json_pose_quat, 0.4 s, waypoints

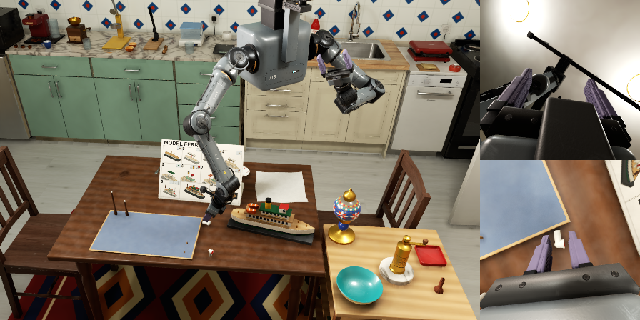R 211 -492 54, -43 -20 -88, -62 78 12, 31. L 384 -10 794, -12 -45 88, 78 50 37, 94. Base. Camera 1539 -1163 1379, -70 44 -56, 53 85 1
{"right": {"position": [0.211, -0.492, 0.054], "rotation": [0.242, 0.332, -0.911, 0.022], "gripper": 0.031}, "left": {"position": [0.384, -0.010, 0.794], "rotation": [0.865, 0.235, 0.047, -0.440], "gripper": 0.094}, "base": [0.000, 0.000, 0.000]}

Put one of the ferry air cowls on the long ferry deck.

{"right": {"position": [0.213, -0.492, 0.021], "rotation": [0.241, 0.322, -0.915, 0.016]}}
